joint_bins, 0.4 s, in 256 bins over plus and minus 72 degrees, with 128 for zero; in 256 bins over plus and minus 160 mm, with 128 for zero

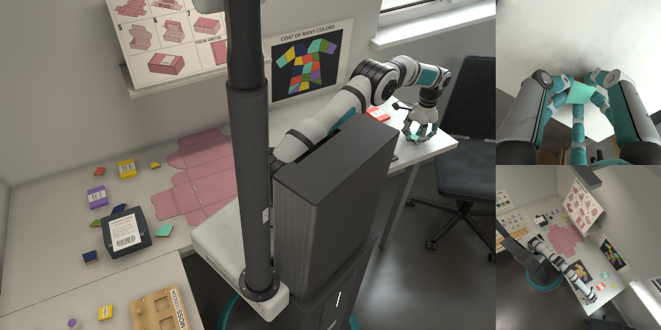R joints 94 64 52 0 65 28, 7 -716 817, 0 0 -100, -53 -85 0, 34, tips 0 -24 148, 25 -8 148, 15 21 148, -15 21 148, -24 -8 147. Torso joints 619. Base. Camera -348 437 1688, 56 -48 -68, -69 -72 -6

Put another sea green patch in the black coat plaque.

128 127 128 128 129 128 30 128 129 126 125 129 126 126 126 126 130 126 126 129 129 127 128 128 128 128
